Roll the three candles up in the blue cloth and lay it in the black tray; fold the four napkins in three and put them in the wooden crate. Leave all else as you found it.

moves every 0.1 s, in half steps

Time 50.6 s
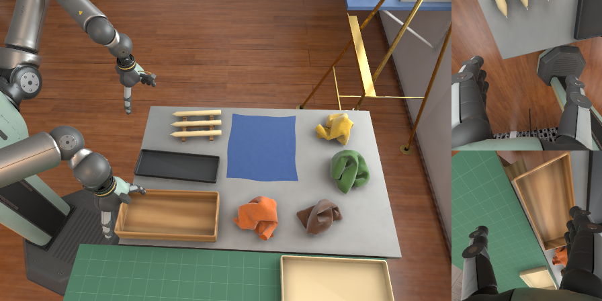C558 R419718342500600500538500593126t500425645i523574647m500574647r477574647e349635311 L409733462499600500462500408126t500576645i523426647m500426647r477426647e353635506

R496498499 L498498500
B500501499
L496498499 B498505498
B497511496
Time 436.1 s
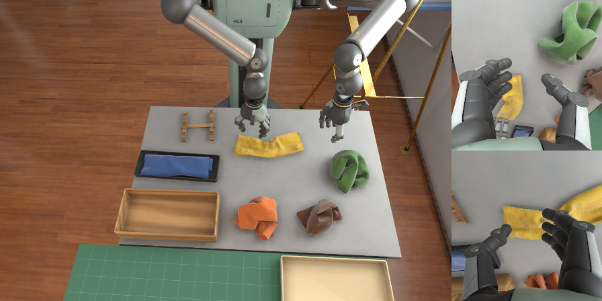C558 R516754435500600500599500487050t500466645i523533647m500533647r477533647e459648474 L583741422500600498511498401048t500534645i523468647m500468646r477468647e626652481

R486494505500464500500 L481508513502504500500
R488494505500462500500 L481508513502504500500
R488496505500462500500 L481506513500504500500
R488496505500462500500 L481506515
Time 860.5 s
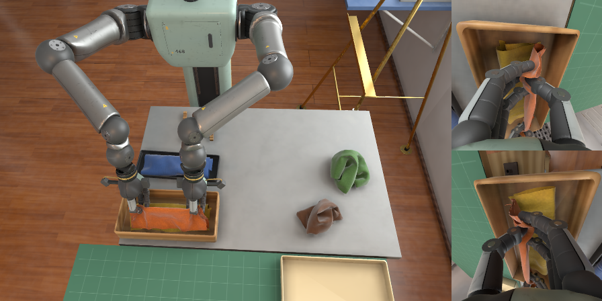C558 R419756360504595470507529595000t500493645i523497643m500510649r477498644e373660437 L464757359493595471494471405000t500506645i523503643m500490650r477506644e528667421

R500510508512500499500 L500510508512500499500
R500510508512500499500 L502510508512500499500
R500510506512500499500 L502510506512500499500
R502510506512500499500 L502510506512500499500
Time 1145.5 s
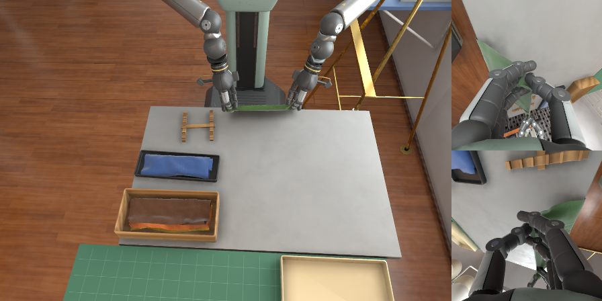C558 R495744454519592465506535594000t500500643i523495644m500512651r477498645e428652526 L556748459467589470493466406000t500505644i523505644m500492650r477502644e634666529

R496510456e521514486 L497508458494500498500
R494510456496500498500e523514486 L497508458494500500500
R496510456494500500500 L497506458
R496508454494500500500 L497504458494500500500
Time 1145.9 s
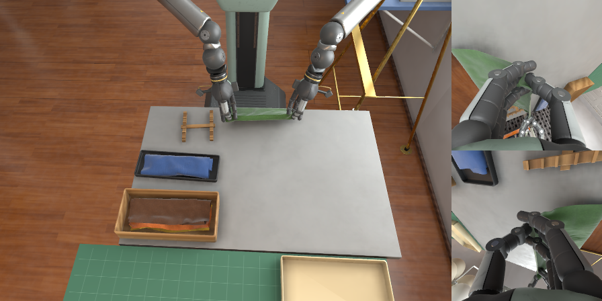C558 R494747443519591462506538593000t500500643i523495644m500512651r477498645e432655523 L555751449467588467493463408000t500505644i523505644m500492650r477502644e630667525

R497506458494500500500 L497504460
R495506464 L497506464496500500500
R496504472496500500500 L498502472496498500500
R497502482 L497500482
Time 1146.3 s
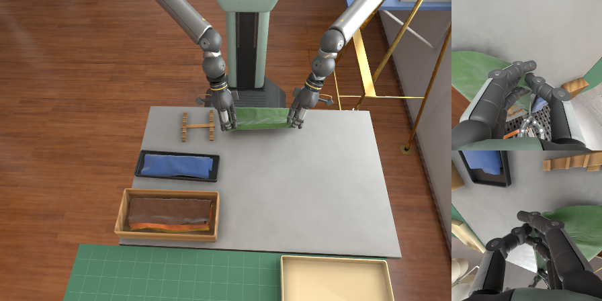C558 R494748435518590460505540591000t500500643i523495644m500512651r477498645e436658520 L554752440466587464494460409000t500505644i523505644m500492650r477502644e626669522

R497500492 L497498492498500498500
L500498500
hold
hold
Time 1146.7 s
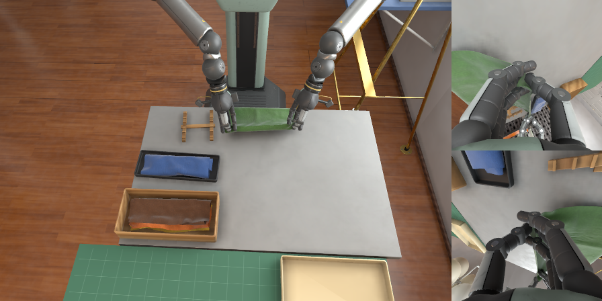C558 R493749434518589459505541591000t500500643i523495644m500512651r477498645e436659520 L554752439467587463494459409000t500505644i523505644m500492650r477502644e625669521

hold
hold
hold
hold
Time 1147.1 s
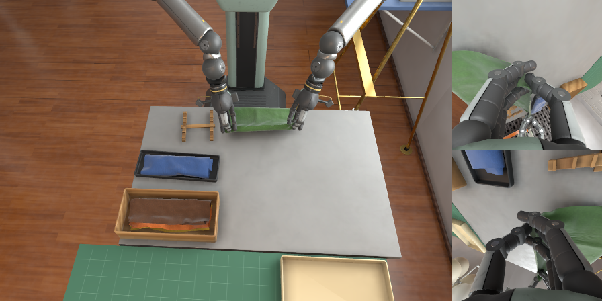C558 R493749434518589459505541591000t500500643i523495644m500512651r477498645e436659520 L554752439467587463494459409000t500505644i523505644m500492650r477502644e625669521

hold
hold
R498498500 L498498500
R498498498498500500500 L498498496
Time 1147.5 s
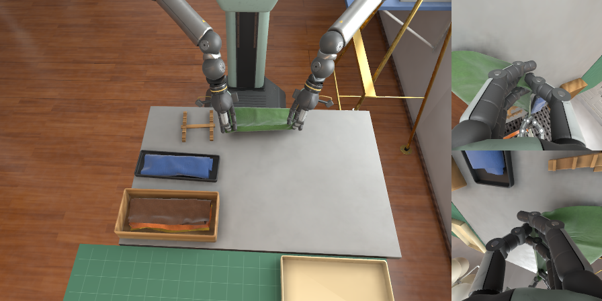C558 R493748433518589459505541591000t500500643i523495644m500512651r477498645e436659520 L554752439467587463494459409000t500505644i523505644m500492650r477502644e625669521

R498500496 L497498492498500500500
R498500494498502498500 L497498490
R499498492 L499498488
R497498492498500500500 L499498488498500500500
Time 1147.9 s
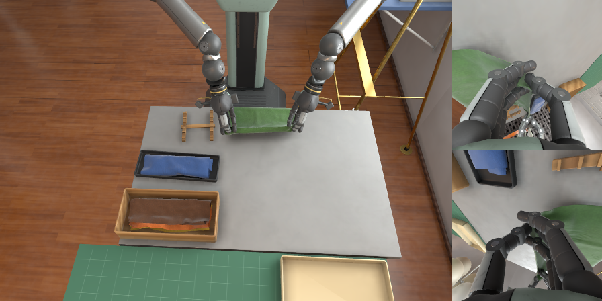C558 R493749432519589458506542591000t500500643i523495644m500512651r477498645e437660520 L554752436467587463494459409000t500505644i523505644m500492650r477502644e624669520

R497498492 L497498488
R498498494 L497498488
R498500496 L499498492
R498500498 L500498496
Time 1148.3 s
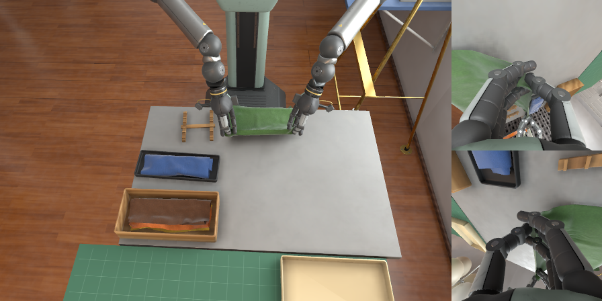C558 R493749430518589457506542590000t500500643i523495644m500512651r477498645e438660519 L554752434467586462494458409000t500505644i523505644m500492650r477502644e623670519

hold
hold
L498498502
hold
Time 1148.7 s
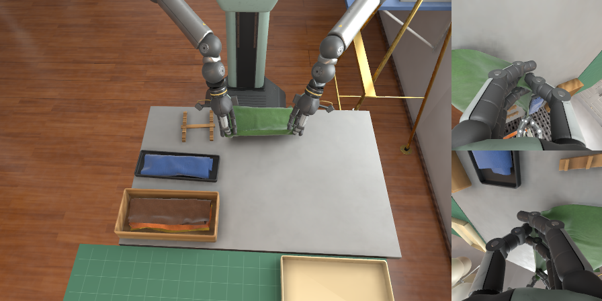C558 R493749429518589457506542590000t500500643i523495644m500512651r477498645e438660519 L554752433467586462494458409000t500505644i523505644m500492650r477502644e622670519

hold
hold
hold
R498498502
L498498502498498500500
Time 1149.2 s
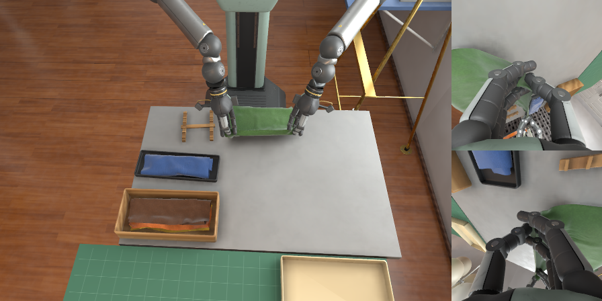C558 R493749429518589457506542590000t500500643i523495644m500512651r477498645e438660519 L554752433467586462494458409000t500505644i523505644m500492650r477502644e622670519

R498500502498500500500 L500500506e500498500
R498504504496500500500 L501504510498500500500e500498500
R499508508494500498500 L499506512496500498500
R499510510494500498500 L501510514494498498500
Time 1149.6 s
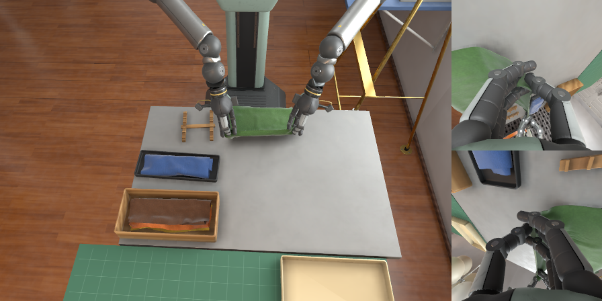C558 R493750430518588455506544589000t500500643i523495644m500512651r477498645e436661519 L554754434467586460494456410000t500505644i523505644m500492650r477502644e623669519

R499510510494500500500 L501514518492498499500
R501512512494500500500 L502516520492498497500
R499514514492502501500 L502514520492498497500
R499514516492502501500 L501512518492498497500
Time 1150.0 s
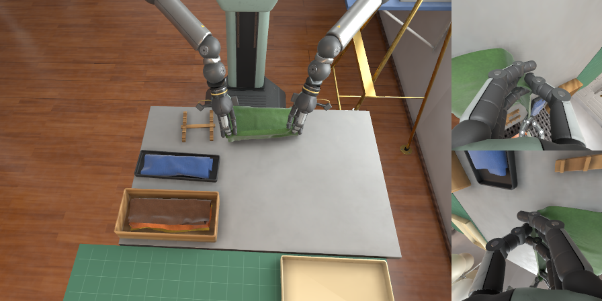C558 R493753432518585451506549587000t500500643i523495644m500512651r477498645e434662520 L554757438469584455495451413000t500505644i523505644m500492650r477502644e627671521

R500514520492500503500 L501512518492498497500
R500514522492500503500 L499510516492498497500
R500514522490500501500 L501510516492498497500
R500512522492502501500 L501508516492498497500
